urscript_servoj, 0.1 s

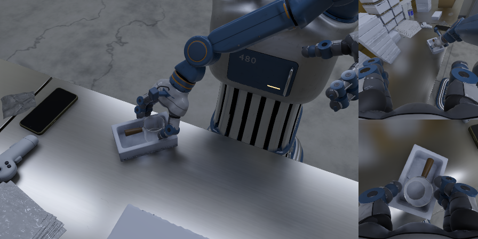R joints -62 103 -60 127 155 31 14, 434 -197 70, 50 -37 -79, -48 -87 11, 57, tips 0 -41 116, 15 36 117, -15 42 118. L joints 15 14 -11 141 -99 -47 102, 380 143 320, 47 -75 -47, -87 -48 -11, 115, tips 0 72 116, 15 -71 117, -15 -71 117. Torso joints 244. Camera 949 105 780, -59 -27 -76, -41 91 0
servoj([-1.0739, 1.8026, -1.0530, 2.2228, 2.7024, 0.5351, 0.2471]) # right
rq_move(129) # right
set_thumb([0.000, -0.041, 0.116]) # right
set_index([0.015, 0.036, 0.117]) # right
set_middle([-0.015, 0.042, 0.118]) # right
servoj([0.2668, 0.2491, -0.1998, 2.4678, -1.7275, -0.8258, 1.7875]) # left
rq_move(0) # left
set_thumb([0.000, 0.072, 0.116]) # left
set_index([0.015, -0.071, 0.117]) # left
set_middle([-0.015, -0.071, 0.117]) # left
set_torso([0.244])

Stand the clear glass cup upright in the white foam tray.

servoj([-1.0828, 1.7820, -1.0602, 2.2407, 2.6888, 0.5350, 0.2440]) # right
rq_move(67) # right
set_thumb([0.000, -0.055, 0.116]) # right
set_index([0.015, 0.053, 0.118]) # right
set_middle([-0.015, 0.054, 0.118]) # right
